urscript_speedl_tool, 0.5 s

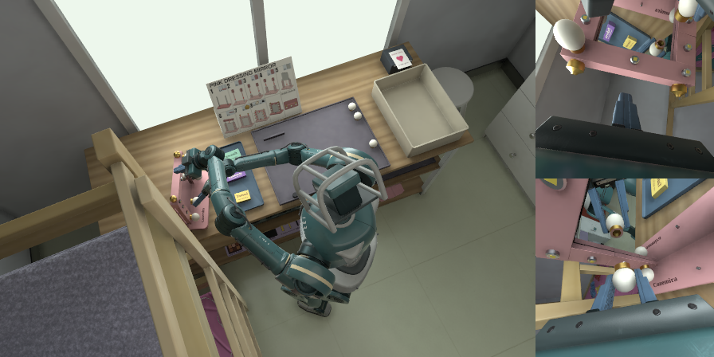R -402 1643 637, -69 50 -52, -1 71 70, 34. L -450 1474 707, -82 57 -2, 2 0 -100, 0. Base. Camera 1800, -5 91 41, 100 6 0

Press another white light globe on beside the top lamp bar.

speedl(in_tool([0.000, 0.001, 0.000, 0.00, 0.00, 0.00]), a=5) # right
rq_move(255) # right
speedl(in_tool([0.034, 0.001, 0.052, 0.01, 0.00, -0.01]), a=5) # left
rq_move(254) # left
set_base([0.000, 0.000, 0.000])
